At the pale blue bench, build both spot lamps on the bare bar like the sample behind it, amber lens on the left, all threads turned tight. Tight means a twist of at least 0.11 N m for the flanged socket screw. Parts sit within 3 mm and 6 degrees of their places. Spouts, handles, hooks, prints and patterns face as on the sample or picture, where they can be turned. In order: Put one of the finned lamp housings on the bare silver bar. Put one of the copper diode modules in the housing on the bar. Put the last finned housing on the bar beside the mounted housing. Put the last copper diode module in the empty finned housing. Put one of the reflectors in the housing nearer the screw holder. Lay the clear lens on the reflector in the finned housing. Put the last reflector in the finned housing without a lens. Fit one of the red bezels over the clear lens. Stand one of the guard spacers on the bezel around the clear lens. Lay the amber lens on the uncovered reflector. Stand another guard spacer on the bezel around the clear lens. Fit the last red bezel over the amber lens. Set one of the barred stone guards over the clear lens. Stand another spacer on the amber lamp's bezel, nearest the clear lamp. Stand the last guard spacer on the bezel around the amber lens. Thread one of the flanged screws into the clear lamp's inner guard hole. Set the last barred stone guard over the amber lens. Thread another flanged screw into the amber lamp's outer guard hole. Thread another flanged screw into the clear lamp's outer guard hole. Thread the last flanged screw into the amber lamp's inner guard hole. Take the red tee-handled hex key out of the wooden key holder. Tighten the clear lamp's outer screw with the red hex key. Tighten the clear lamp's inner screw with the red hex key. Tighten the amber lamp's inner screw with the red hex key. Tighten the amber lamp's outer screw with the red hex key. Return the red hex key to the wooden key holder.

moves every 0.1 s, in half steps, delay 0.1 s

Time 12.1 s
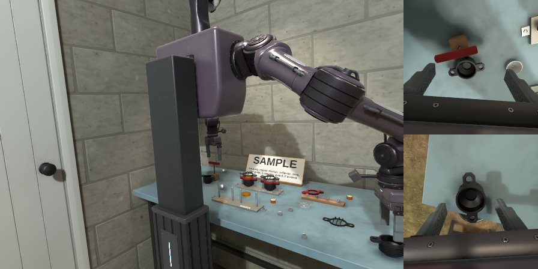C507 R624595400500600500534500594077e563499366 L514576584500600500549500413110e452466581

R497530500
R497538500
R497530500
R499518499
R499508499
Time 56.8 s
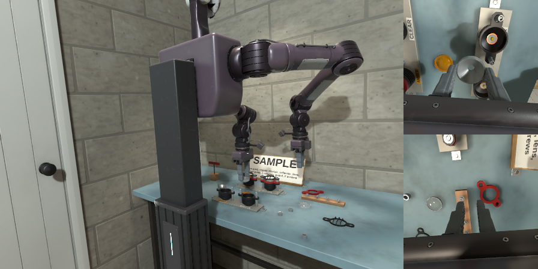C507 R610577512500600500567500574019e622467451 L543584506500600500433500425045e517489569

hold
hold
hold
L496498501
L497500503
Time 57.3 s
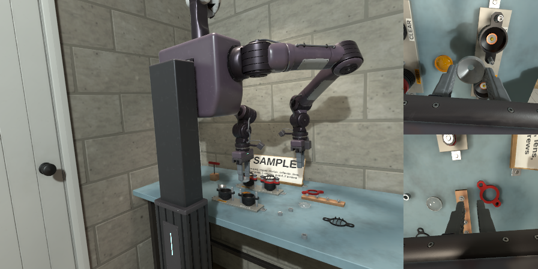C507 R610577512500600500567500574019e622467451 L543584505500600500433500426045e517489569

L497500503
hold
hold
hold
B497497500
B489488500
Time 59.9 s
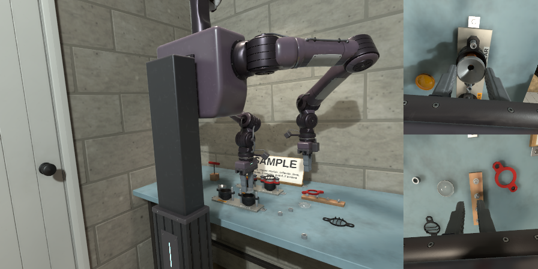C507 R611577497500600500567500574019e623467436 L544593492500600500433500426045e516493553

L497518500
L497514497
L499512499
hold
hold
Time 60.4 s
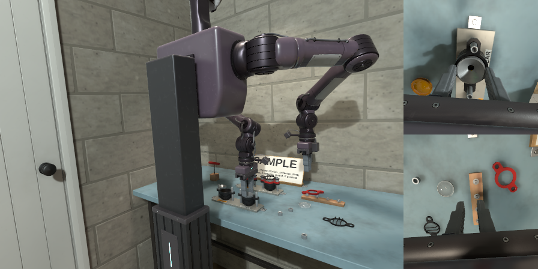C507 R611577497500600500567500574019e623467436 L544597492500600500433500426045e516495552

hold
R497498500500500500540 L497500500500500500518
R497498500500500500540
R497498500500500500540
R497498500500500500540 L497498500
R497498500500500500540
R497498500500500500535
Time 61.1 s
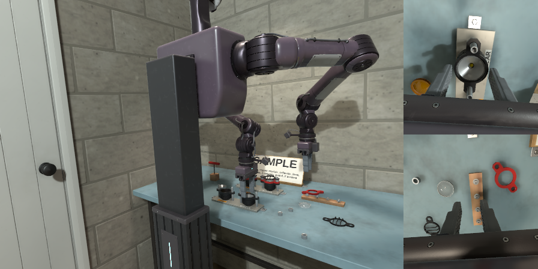C507 R611577497500600500567500574043e623467436 L544597492500600500433500426063e516495552

hold
hold
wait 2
R496500498 L497498500
R490504492 L497488500
R484512482 L496476501
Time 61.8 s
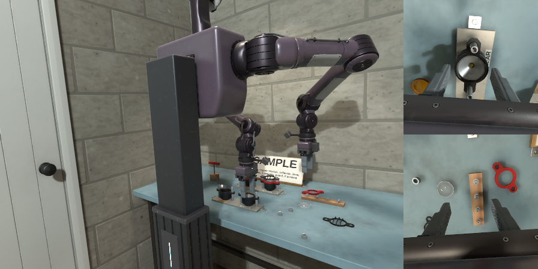C507 R611577496500600500567501574064e623467435 L544597492500600500433500426063e516495552

R475528469 L494466508
R465542456 L491462519
R461554451 L481474539e477474537
R464560457 L474488558e464472546
R475556469 L468496578e446472557
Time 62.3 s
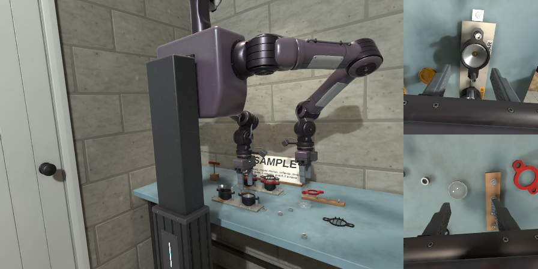C507 R604588486500600500567501574064e623473431 L541589498500600500433500426063e511489560

R485546484 L464500592e432470562
R492530494 L461500597e425470557
R496516498 L460500596e422468551
R496506498 L460502596e419470544
L463504596e417472537
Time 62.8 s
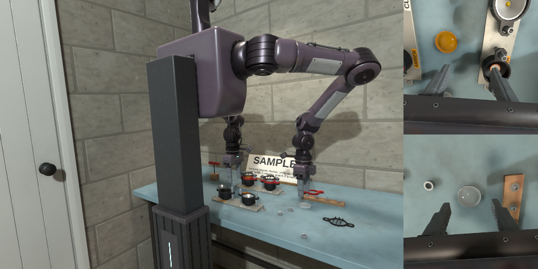C507 R601598483500600499567501574064e622477432 L532589523500600500433500426063e490481575

L463514593e428474528
L463524590
L468530578
R500498500 L474532561e449520503
L484524539
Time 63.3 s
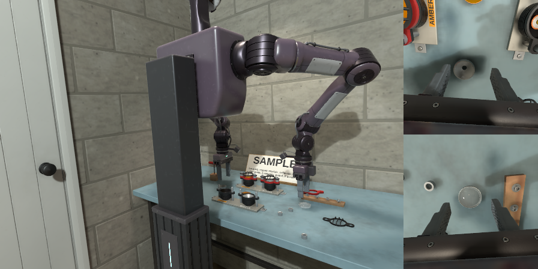C507 R601598483500600500567501574064e622477432 L523595547500600500433500426063e473479579

L489512521
L495504507
hold
hold
hold
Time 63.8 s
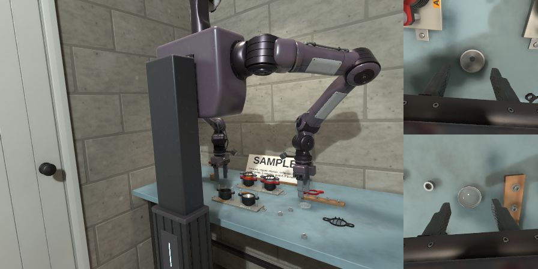C507 R601598483500600500567501574064e622477432 L521598552500600500433500426063e470480579

hold
hold
L500498497
L502498496
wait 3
R497508497500500497500
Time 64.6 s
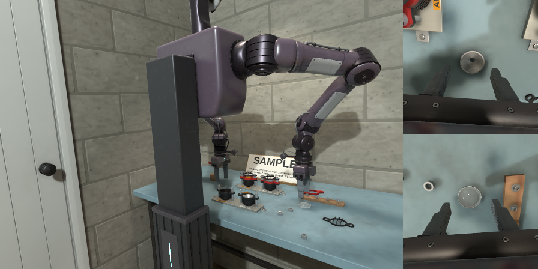C507 R601598483500600500567501574064e622477432 L521598551500600500433500426063e471480579

R499522496
R499538496
R499550496
R499540496
R500522497
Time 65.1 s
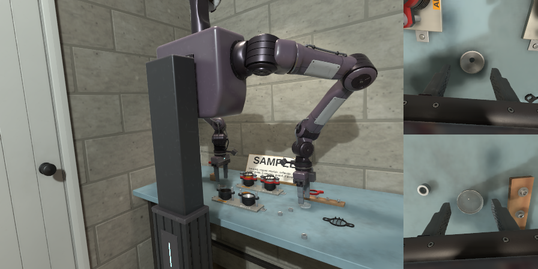C507 R601607482501600499567500574064e621483435 L521598551500600500433500426063e471480579

R499510499
hold
hold
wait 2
R499498499500500500479
hold
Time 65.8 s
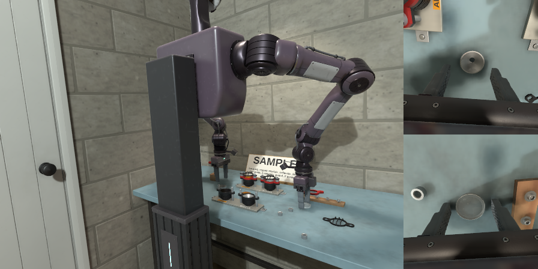C507 R601609482501600500567500574064e621484436 L521598551500600500433500426063e471480579

hold
hold
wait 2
R499496499
R497486500
R497472500
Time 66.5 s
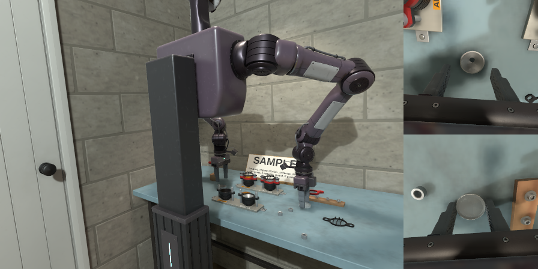C507 R601608482501600500567500574045e621483435 L521598551500600500433500426063e471480579

R487458501
R473448503
R447448507
R427452509
R412454513
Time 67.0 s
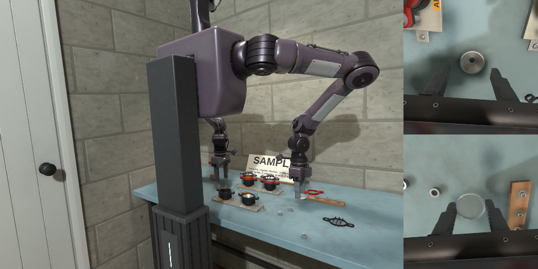C507 R593596483501600500567500574045e622479434 L521598551500600500433500426063e471480579

R403454515e495502551
R396460516e490506569
R394468517
R392480514
R393490513
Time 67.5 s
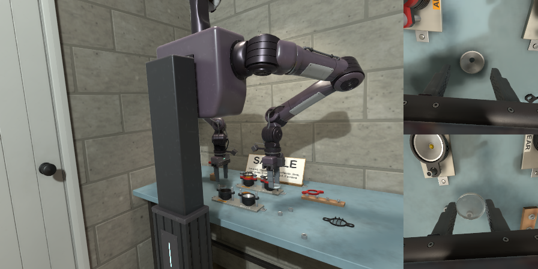C507 R566586488501600500567499574045e618483452 L521598551500600500433500426063e471480579

R403496512501500501500
R420498510
R447498507e469512547
R470500503
R489500499
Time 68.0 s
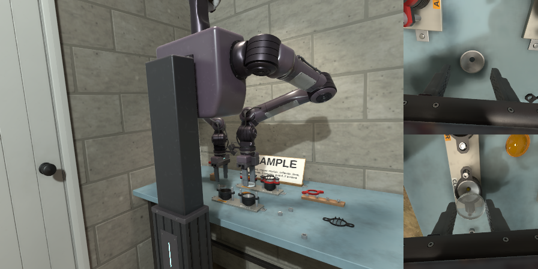C507 R544585491501600500567499574045e608489468 L521598551500600500433500426063e471480579

hold
R500498497
hold
hold
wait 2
R502500496
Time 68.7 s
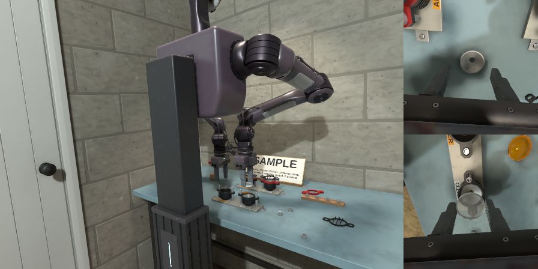C507 R544585491500600500567500574045e608490468 L521598551500600500433500426063e471480579

hold
hold
hold
R499512499 L497508497
R499526499 L497518494
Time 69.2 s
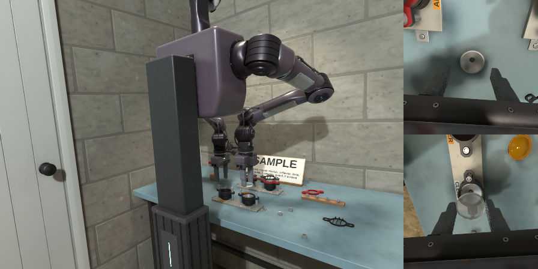C507 R544586491500600500567500574045e608490467 L521598551500600500433500426063e471480579

R499530499 L497532494
R501530499 L499540496
R500530497 L497534497
R499530496 L499520499
R499524499 L500508497
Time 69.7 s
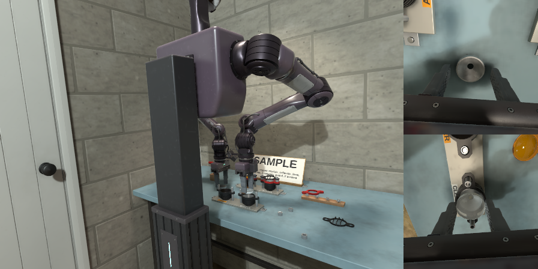C507 R544594491500600500567500574045e607495466 L520607551500600500433500426063e473486577

R500516497
hold
hold
hold
hold
R499500499500500500529 L500498500500500500479
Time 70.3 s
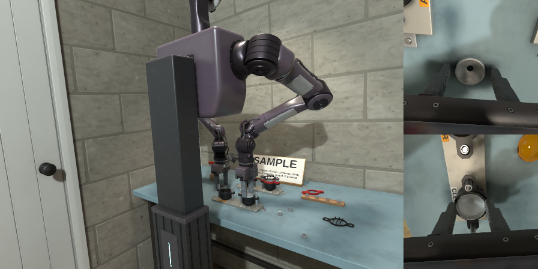C507 R544597491500600500567500574045e606496466 L521607551500600500433500426063e473486577

hold
hold
hold
hold
hold
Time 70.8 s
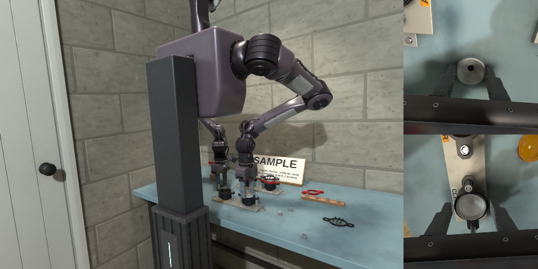C507 R544597491500600500567500574067e606496466 L521607551500600500433500426046e473486577

hold
hold
R500492497 L500492497
R501478499 L500482497
R506466500 L499466493
R515460502500496500500 L499446484
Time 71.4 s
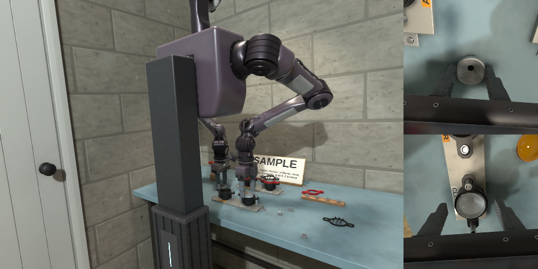C507 R544594491500600500567500574074e607494466 L521605551500600500433500426046e472484578

R535466509500490500500 L500432467e497468508
R560482516500486500500 L501428448500500500500e505472506
R584494521500482500500e533456468 L501434429e518480502
R599500526500478500500 L503446414
R606500528500476500500 L503464405
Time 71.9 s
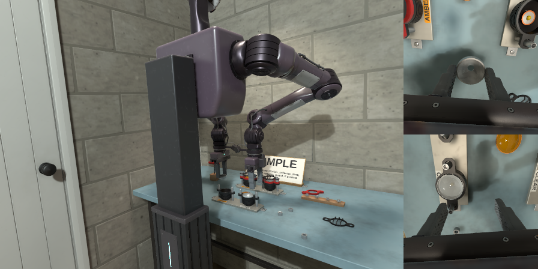C507 R557589495500600500559500581074e613486461 L521589540500600500433500426046e472478579

R608500529500476500500 L501482400
R606498531500474500500 L500494408
R605498529500474500500e512470484 L501498424
R605498529501476499500e507472493 L498500445e545516481
R605498532501476499500 L499500466
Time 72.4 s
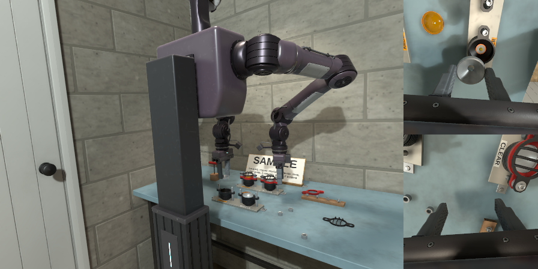C507 R589589504500600500536500593074e619475452 L522584514500600500433500426046e490485573

R603504531500476500500 L499500484
R602514529500474500500 L497500494
R596524529501476499500
R584532524501480499500
R563532519501484499500
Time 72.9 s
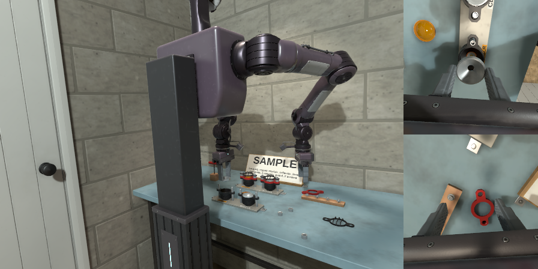C507 R618593513500600500514500599074e618476456 L522584511500600500433500426046e492485572

R538522512501490499500
R518510505
hold
R499498499
R499498499499500499500
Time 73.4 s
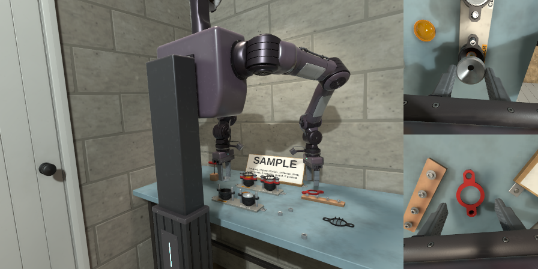C507 R626598515500600501508499600074e616478459 L522584511500600500433500426046e492486572

hold
hold
hold
hold
R496496498
hold
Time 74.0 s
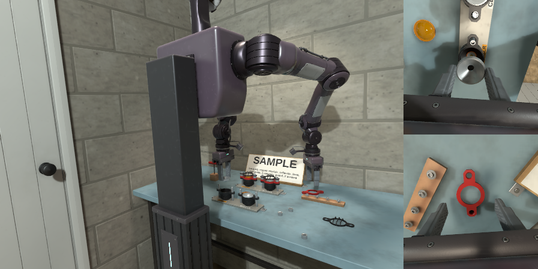C507 R626598515500600500508500600074e616478459 L522584511500600500433500426046e492485572

R497498500
hold
hold
R496508498 L499512499
R496522498500502500500 L497526497
R496542498e482526519 L496530498
